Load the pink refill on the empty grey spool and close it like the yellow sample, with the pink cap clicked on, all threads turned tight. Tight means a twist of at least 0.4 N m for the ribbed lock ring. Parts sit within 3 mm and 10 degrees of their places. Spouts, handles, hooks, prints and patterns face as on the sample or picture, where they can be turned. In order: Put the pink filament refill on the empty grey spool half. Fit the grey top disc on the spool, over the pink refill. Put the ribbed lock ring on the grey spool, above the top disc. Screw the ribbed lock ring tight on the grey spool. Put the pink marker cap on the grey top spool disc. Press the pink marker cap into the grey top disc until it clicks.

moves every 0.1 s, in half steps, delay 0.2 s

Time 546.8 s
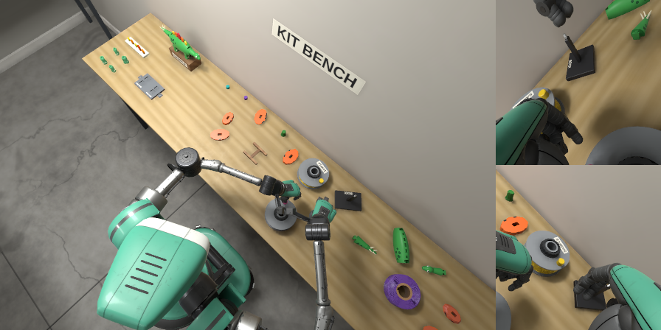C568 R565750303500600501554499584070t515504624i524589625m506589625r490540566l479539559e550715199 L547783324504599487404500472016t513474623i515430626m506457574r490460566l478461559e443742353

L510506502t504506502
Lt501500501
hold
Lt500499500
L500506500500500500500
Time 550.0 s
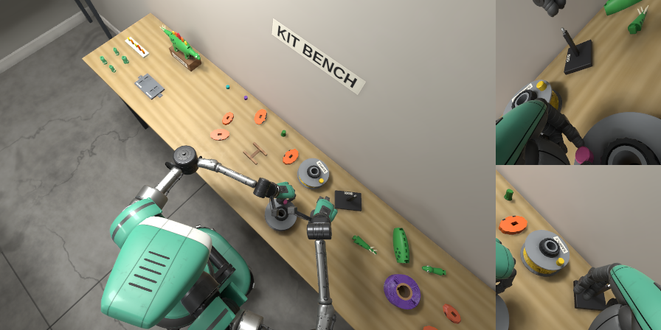C568 R566751304500600500554500584070t515504624i524589625m506589625r490540566l479539559e550715199 L542785323504599487404501471008t515470624i515437626m506456572r490460564l479461558e438744356

L498492501t500499500i500501500
L498486501t500499500i500499500e499486503
L498466501497498499500t500501500
L495452502496496500500t500504500i500496500m500500501
L484458509488490497500t500510500i500491500r500500501l500500501
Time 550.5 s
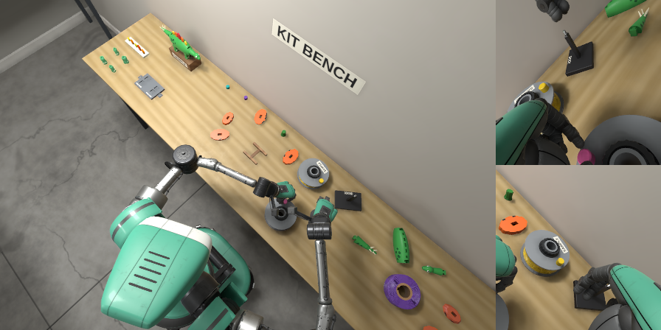C568 R566751304500600500554500584070t515504624i524589625m506589625r490540566l479539559e550715198 L542781323505599486404501470008t515469624i515436625m506456572r490460564l479461558e438741356

L475470518477482493500t500514500i500486500m500500502
L468480523471478489500t500515500i500486500r500500502l500500501
L466482522473478488500t500510500l500500501
L467484519473478488500
L469482518472478486500
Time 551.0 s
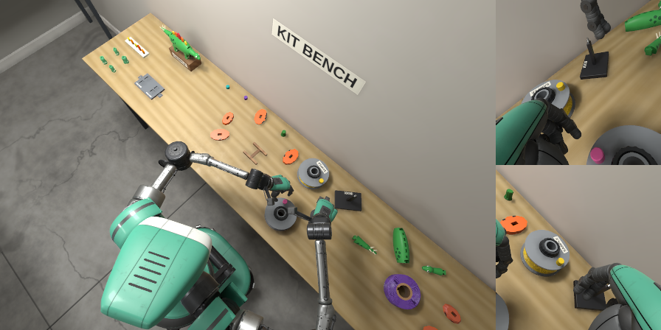C568 R566751304500600500554500584070t515504624i524589625m506589625r490540566l479539559e550715199 L536773326516594470410501456033t515487624i515420626m506456574r490460566l479461559e428743361

L471484519474480485500
L472486517479482487500
L479490512484486489500
L487492506490492493500e474500505
L495498502495496498500
